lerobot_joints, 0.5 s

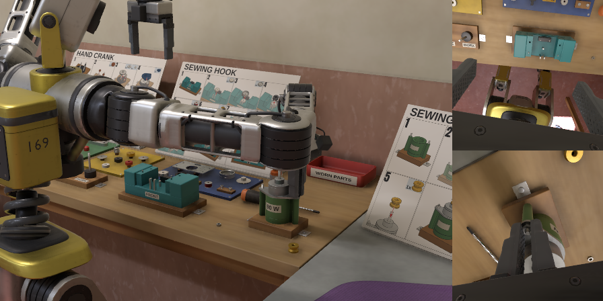R joints 81 77 -81 111 -91 92 127, 387 -361 99, 0 0 -100, -100 5 0, 9. L joints 142 21 -103 93 -42 96 -112, 347 52 367, 0 0 -100, 0 -100 0, 110. Torso joints 376. Base. Camera -675 -1096 608, 71 63 -31, 66 -75 0
{"right_j1.pos": 81.5, "right_j2.pos": 76.6, "right_j3.pos": -80.6, "right_j4.pos": 111.1, "right_j5.pos": -91.3, "right_j6.pos": 91.6, "right_j7.pos": 127.4, "right_grip.pos": 8, "left_j1.pos": 142.2, "left_j2.pos": 21.2, "left_j3.pos": -103.2, "left_j4.pos": 92.7, "left_j5.pos": -41.8, "left_j6.pos": 95.9, "left_j7.pos": -111.7, "left_grip.pos": 100, "t1.pos": 375.5, "forward.pos": 0.0, "left.pos": 0.0, "turn_left.pos": 0.0}

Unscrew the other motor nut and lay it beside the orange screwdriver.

{"right_j1.pos": 83.7, "right_j2.pos": 76.8, "right_j3.pos": -83.2, "right_j4.pos": 111.2, "right_j5.pos": -91.1, "right_j6.pos": 91.0, "right_j7.pos": 60.9, "right_grip.pos": 0, "left_j1.pos": 142.2, "left_j2.pos": 21.2, "left_j3.pos": -103.2, "left_j4.pos": 92.7, "left_j5.pos": -41.8, "left_j6.pos": 95.8, "left_j7.pos": -111.7, "left_grip.pos": 100, "t1.pos": 375.7, "forward.pos": -0.1, "left.pos": 0.0, "turn_left.pos": 0.0}
